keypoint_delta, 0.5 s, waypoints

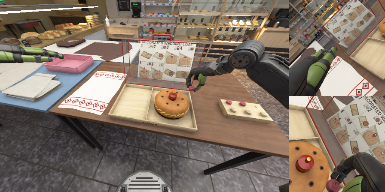R 244 309 380, 0 100 0, -42 0 91, 22, tips 15 28 124, 23 66 125, 7 66 125, -10 41 60, -22 41 55. L -339 175 256, 9 98 16, -48 18 -86, 29, tips 55 -104 74, 27 -144 96, 4 -153 102, -18 -145 97, -40 -125 83. Base. Camera 478, 0 70 71, 100 0 0

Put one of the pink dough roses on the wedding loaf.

R474525501494501512505501487t501505499i500497499m500498499r500500500l501499500 L500500500503499504499501496t500500501i500500500m500500500r500500500l500500500 B500500500
